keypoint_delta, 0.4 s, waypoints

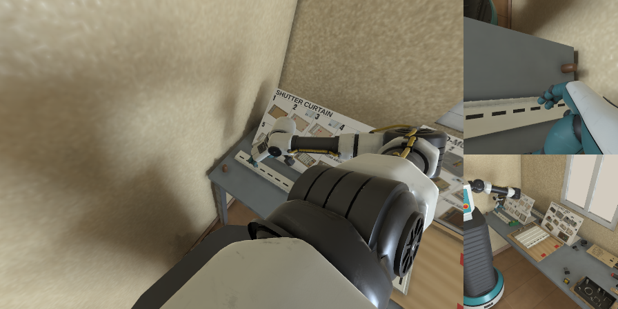R 145 675 456, 34 89 30, -90 40 -16, 78, tips 15 0 124, 23 93 126, 6 93 126, -10 40 66, -21 39 60. Base. Head -42 54. Camera 1542, 0 81 58, 100 0 0

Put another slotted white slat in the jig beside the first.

R525497485460523523476507445t500500500i500500500m500500500r500500500l501500499 B500500500
